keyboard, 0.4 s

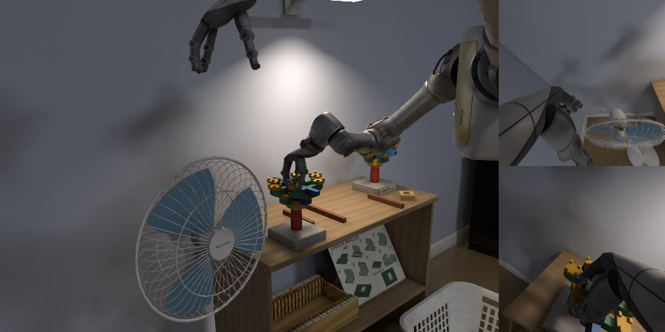R 130 396 1224, -8 100 -3, -59 -3 80, 29, tips 15 27 134, 26 72 135, 7 72 135, -11 47 60. L -43 -1 825, 0 100 0, 94 0 -35, 104, tips 9 10 133, 25 -112 135, 6 -113 135, -11 -113 131. Base. Camera 629, -1 26 97, 100 5 0

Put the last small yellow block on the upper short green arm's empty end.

R> f5 x15
